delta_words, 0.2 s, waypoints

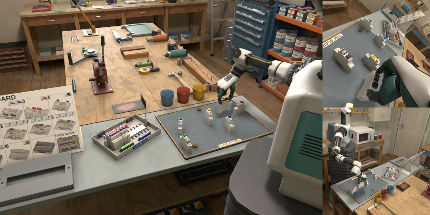R 322 703 1183, 1 100 0, -91 1 -41, 24, tips 15 19 124, 15 73 125, 7 43 67, -10 40 59, -21 39 54. Base. Camera 812, 0 53 85, 100 1 0

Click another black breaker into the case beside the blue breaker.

R up 51 tipaway 0 close 14t501519496i503481496m500500497r500501497l500501498 B500500500
